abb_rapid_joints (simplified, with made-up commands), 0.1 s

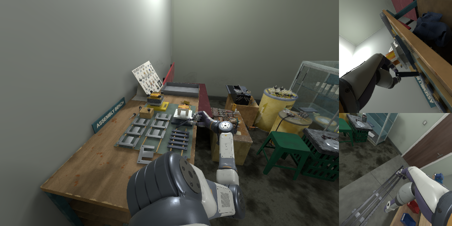R joints 97 15 -73 83 -120 94 -117, 625 1 287, 0 0 -100, 100 0 0, 96, tips 15 -12 123, 21 106 124, 4 106 125, -13 107 122, -28 104 102. L joints 38 11 65 76 -104 -56 -14, 266 766 86, -92 36 -14, -36 -93 -1, 3, tips 16 -35 124, 16 -61 125, 7 -45 63, -10 -42 56, -22 -42 51. Torso joints 682. Base. Head 83 31. Camera 61 89 566, 10 85 -52, 99 -12 0
T_ROB_R: MoveAbsJ [96.5,14.6,-73.1,83.5,-120.2,94.1,-116.7], v10, fine, tool0;
T_ROB_R: g_MoveTo 96.0;
T_ROB_R: Set_thumb [14.9,-12.0,123.1];
T_ROB_R: Set_index [21.1,105.6,124.2];
T_ROB_R: Set_middle [3.9,106.3,125.3];
T_ROB_R: Set_ring [-12.5,106.7,121.6];
T_ROB_R: Set_little [-28.1,104.4,102.2];
T_ROB_L: MoveAbsJ [37.9,11.5,64.5,76.4,-103.6,-56.4,-14.1], v10, fine, tool0;
T_ROB_L: g_MoveTo 3.2;
T_ROB_L: Set_thumb [15.5,-34.9,124.1];
T_ROB_L: Set_index [16.4,-61.4,125.4];
T_ROB_L: Set_middle [6.7,-44.8,63.0];
T_ROB_L: Set_ring [-10.4,-42.4,55.9];
T_ROB_L: Set_little [-22.1,-41.9,51.0];
Set_torso [682.0];
Set_base [0.0,0.0,0.0];
Set_head [83.1,31.5];

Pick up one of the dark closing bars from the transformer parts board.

T_ROB_L: MoveAbsJ [39.2,11.5,64.2,78.4,-103.0,-56.1,-17.2], v150, fine, tool0;
T_ROB_L: g_MoveTo 0.0;
T_ROB_L: Set_thumb [18.5,-61.9,112.1];
T_ROB_L: Set_index [20.5,-32.8,112.2];
T_ROB_L: Set_middle [6.7,-44.4,63.2];
T_ROB_L: Set_ring [-10.6,-42.6,55.6];
T_ROB_L: Set_little [-21.6,-41.7,51.2];
Set_base [0.2,-0.1,0.0];
